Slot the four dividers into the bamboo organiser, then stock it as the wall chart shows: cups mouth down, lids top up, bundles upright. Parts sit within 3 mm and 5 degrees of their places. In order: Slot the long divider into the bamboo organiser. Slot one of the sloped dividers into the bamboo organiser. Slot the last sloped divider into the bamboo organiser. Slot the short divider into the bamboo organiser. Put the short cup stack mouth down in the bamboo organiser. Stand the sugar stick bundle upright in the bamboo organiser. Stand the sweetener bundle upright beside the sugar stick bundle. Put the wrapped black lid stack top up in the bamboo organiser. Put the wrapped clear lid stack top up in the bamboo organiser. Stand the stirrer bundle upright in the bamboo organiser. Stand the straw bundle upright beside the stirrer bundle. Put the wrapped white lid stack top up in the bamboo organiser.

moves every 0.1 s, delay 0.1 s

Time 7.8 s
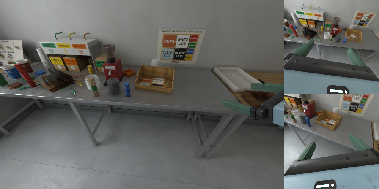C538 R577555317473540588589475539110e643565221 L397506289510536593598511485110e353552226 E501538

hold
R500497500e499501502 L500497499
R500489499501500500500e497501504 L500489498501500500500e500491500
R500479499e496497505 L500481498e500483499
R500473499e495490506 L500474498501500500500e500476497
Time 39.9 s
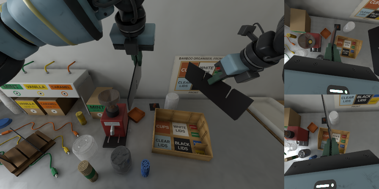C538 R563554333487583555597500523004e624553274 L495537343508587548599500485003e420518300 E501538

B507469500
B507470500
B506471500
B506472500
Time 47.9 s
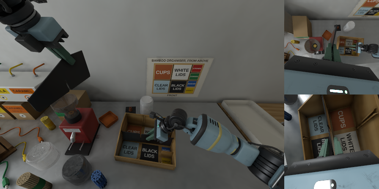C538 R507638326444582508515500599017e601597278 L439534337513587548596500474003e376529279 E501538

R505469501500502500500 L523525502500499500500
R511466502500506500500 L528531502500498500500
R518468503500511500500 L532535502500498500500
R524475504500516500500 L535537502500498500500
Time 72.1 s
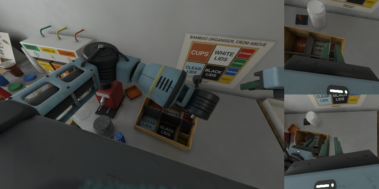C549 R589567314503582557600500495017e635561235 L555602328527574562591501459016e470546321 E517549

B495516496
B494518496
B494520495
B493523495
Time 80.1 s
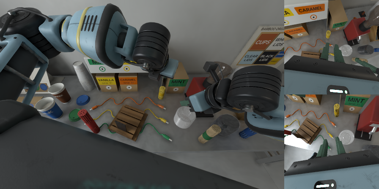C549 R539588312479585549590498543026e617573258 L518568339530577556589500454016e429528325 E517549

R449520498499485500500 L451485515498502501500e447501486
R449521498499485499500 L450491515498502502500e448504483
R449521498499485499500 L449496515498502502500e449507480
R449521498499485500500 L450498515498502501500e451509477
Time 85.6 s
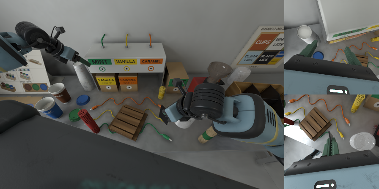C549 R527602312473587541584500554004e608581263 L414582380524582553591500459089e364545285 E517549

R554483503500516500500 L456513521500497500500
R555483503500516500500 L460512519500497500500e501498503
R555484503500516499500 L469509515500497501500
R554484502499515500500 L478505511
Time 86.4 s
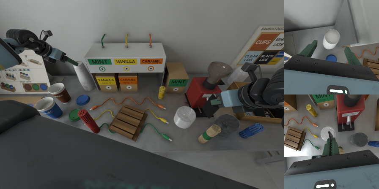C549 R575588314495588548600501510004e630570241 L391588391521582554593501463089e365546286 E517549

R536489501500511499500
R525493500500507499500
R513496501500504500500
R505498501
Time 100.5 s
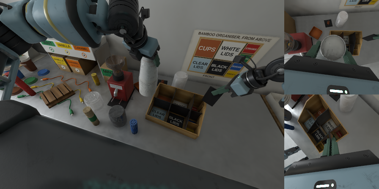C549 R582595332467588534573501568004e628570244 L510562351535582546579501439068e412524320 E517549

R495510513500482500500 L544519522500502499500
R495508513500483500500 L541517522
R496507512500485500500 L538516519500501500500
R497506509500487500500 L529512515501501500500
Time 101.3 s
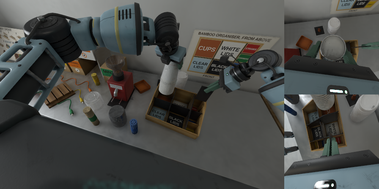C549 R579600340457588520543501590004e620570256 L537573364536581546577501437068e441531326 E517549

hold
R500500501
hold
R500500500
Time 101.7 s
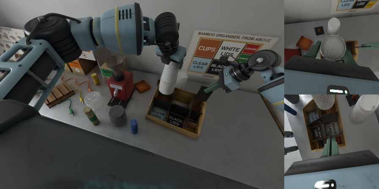C549 R579601341457588519543501590004e619570257 L537573364536581546577501437068e441532326 E517549

hold
R500501499
R502505499500499501500
R503510499
R503514499
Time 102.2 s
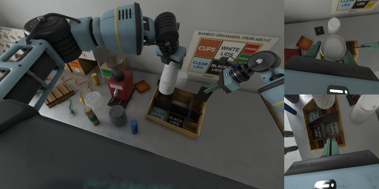C549 R580602340456588519542501591004e620571256 L537573364536581546577501437068e441532326 E517549

R501517499
R500518499
R500518500
R500518500
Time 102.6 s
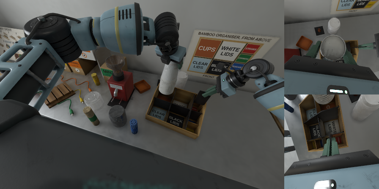C549 R580609340456588519542501591004e619574255 L537573364536581546577501437068e441532326 E517549

R500519500
R500518500
R499518500
R499518500
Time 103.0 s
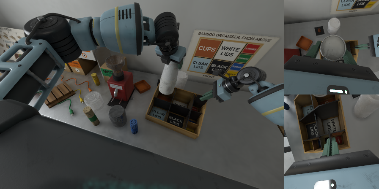C549 R580617340456588519542501591004e619577254 L537573364536581546577501437068e441532326 E517549

R500519500
R500519500
R500518500
R500514500
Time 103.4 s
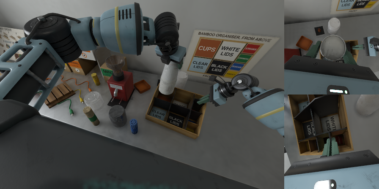C549 R580626340456588519542501591004e617580253 L537573364536581546577501437068e441532326 E517549

R500511500
R500509500
R500508500
hold
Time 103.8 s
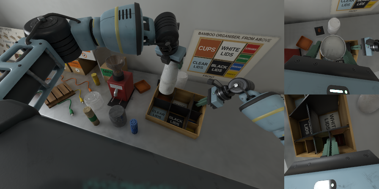C549 R580631340456588519542501591004e616582253 L537573364536581546577501437068e441532326 E517549

R500501500
hold
hold
R500501500500500500513
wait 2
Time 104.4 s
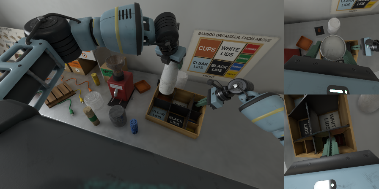C549 R580631340456588519542501591008e616583253 L537573364536581546577501437068e441532326 E517549

hold
hold
hold
L500510500499501500500
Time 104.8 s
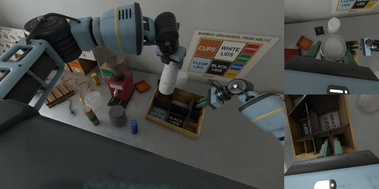C549 R580631340456588519542501591017e616583253 L537573364536581546577501437068e441532326 E517549

L500521501
L500530501499500500500
L500532500e501513502
L500534499e501514501
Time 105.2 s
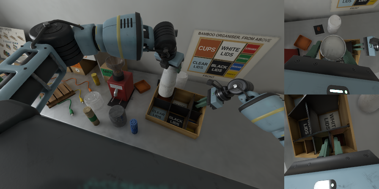C549 R580631340456588519542501591017e616583253 L537581365537582545577500436068e441536326 E517549

L500534499e501516501
L500532500e502516501
L499529500
L500519500
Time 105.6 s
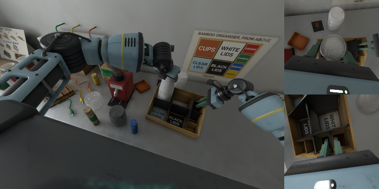C549 R580631340456588519542501591017e616583253 L537596365537582544577500436068e442543327 E517549

R500499500 L500512499
L500509500
L500508500
hold
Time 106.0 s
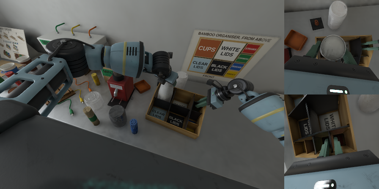C549 R580631340456588519542501591017e616583253 L537603365537582545577500436068e442546327 E517549

hold
hold
L500500500500500500513
hold
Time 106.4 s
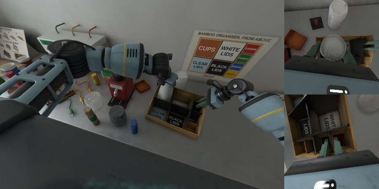C549 R580631340456588519542501591017e616583253 L537604365537582544577500436069e442547327 E517549

hold
hold
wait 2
R500490500 L500490500
R499480499500501500540 L500478500
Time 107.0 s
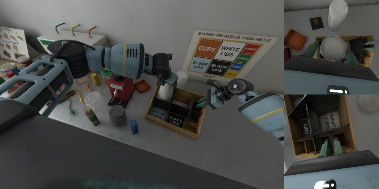C549 R580631340456588519542501591017e616583253 L537604365536582544577500436081e442547327 E517549

R493471497501502500540 L499465500
R484470492501503500540 L494461498500500500496
R470479486501505501526 L479468493500498500500e478479499
R459492481500507501500 L461482488500496500496e463484498
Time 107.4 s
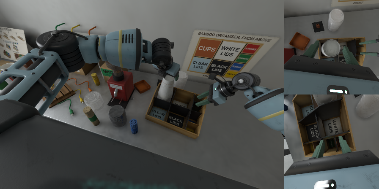C549 R575619338457587522545500589054e619579252 L535589364537581545577500436077e440541327 E517549

R454500479500508501500 L451494486501495500500
R453498480501508502500 L449498485501495499496
R454499479501508502500 L448502484501495500500
R454499479501508501500 L448502484501495500496
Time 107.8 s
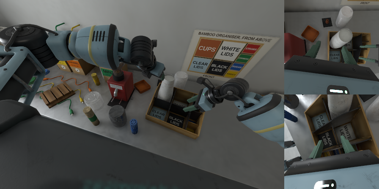C549 R555618329458586528555500583058e619583249 L514586357534581548582500442069e422536325 E517549

R454499479501508501500 L448502485501495500500e452500483
R454499479501508502500 L448503485500495499496e453501480
R454499479501508502500 L448503487500495499500e453503476
R454501479500508501500 L447506490500494500497
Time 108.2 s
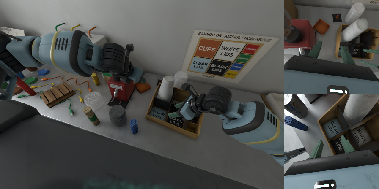C549 R535617320460585535565499576058e615588251 L492588351531580552586500448061e401537318 E517549

R454497480501508501500 L447504495501494500500
R454501479501508501500 L447509499501494500500
R455499479501508501500 L447510505501494500500
R455499479501508502500 L448511510501495500500
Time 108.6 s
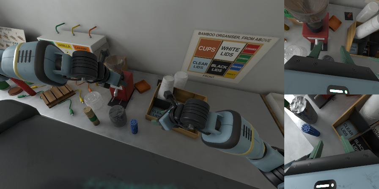C549 R515617311464584541574499567058e603595256 L468590349527579556590500456058e381541305 E517549

R458499481501507502500 L451513516501494500500
R463499483501506501500 L453514522501494500500
R472500487500505500500 L456516527501494500500
R480500491500503500500 L459517530501495500500
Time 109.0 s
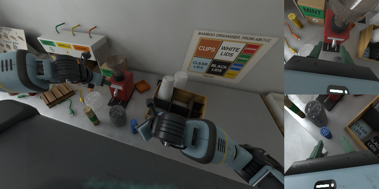C549 R498616303466582546580500559058e588601262 L447596357522578559593500464058e368546290 E517549

R490500495500502500500 L462517534501495500500
R496500498 L464518536502495500500e499499499
L465518537502495500500e502499503
L465517538502495500500
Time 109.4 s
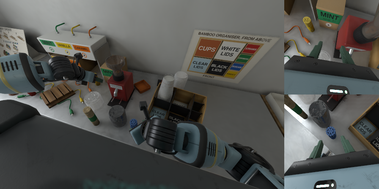C549 R494616301468582547582500557058e581602263 L430604371518577562596501471058e365547286 E517549

L465518537501494500500
L466519537501495500500
L469517535501495500500
L472515531501496500500
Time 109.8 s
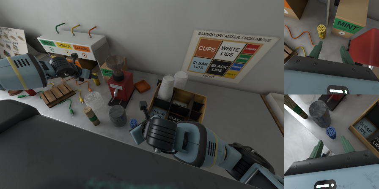C549 R494616301468582547582500557058e581603263 L415612388513576564598501478058e368548290 E517549

L478511524501497500500
L484508517501497500500
L492504509
L497502503
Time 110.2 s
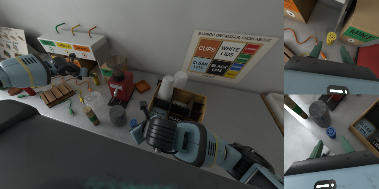C549 R494616301468582547582500557058e581603263 L406616397510575565599501483058e371550295 E517549

hold
hold
R496508506500500501497
R491515512
R489517515 L500500500
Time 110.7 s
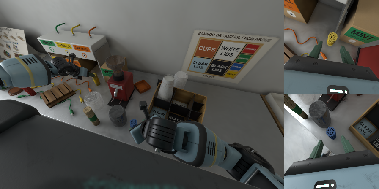C549 R493617302467582547582500557058e581603263 L406617398510575566599501483058e372550295 E517549

R489517515501499500500
R490516513
R492514511500500500497
R495508507
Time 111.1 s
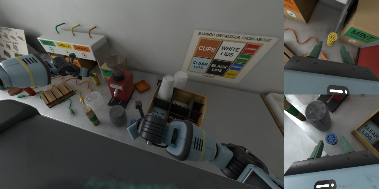C549 R489625308467582547582500558055e578604263 L406617398510575566599501483058e372550295 E517549

R498503503500500500497
hold
R500500500500500500497
hold
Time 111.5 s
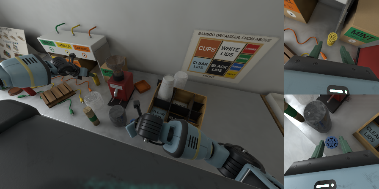C549 R487627310467582547582500558049e576604263 L406617398510575566599501483058e372550295 E517549

R500500500500500500497
hold
R500500500500500500497
hold
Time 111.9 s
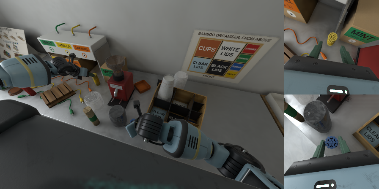C549 R487627310467582547582500558043e576604263 L406617398510575566599501483058e372550295 E517549

R500500500500500500497
hold
R500500500500500500497
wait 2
R502489500500500500497
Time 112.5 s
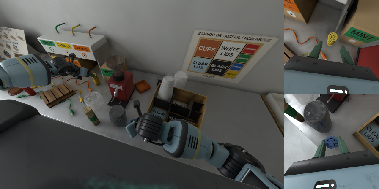C549 R487627310467582547582500558038e576604263 L406617398510575566599501483058e372550295 E517549

R506477501500501500500
R518470503500505500500
R531468505500509500500
R541467506500511500500
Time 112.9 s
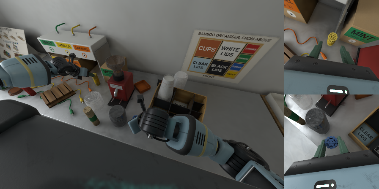C549 R493617311469582548584500554037e578602265 L406617398510575566599501483058e372550295 E517549

R545467507500512500500e530478506
R548469508500513500500e535473506
R549471508500512500500e538469503
R551476507500512500500e538475496
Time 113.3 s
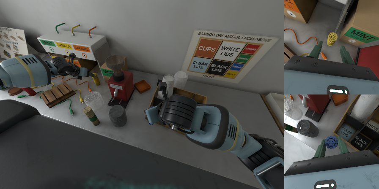C549 R513604314478582553593500537037e590593267 L406617398510575566599501483058e372550295 E517549

R554480508500512500500e535482489
R555487508500514500500
R556492509500515500500
R557497508500516500500
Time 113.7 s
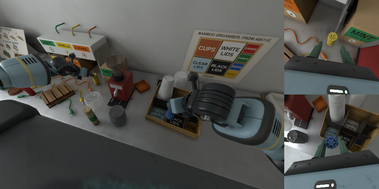C549 R536596317489582557598500518037e605585263 L406616398510575566599501483058e372550295 E517549

R558500508500517500500
R556503508500517499500
R552506507500515499500
R542506506500512500500
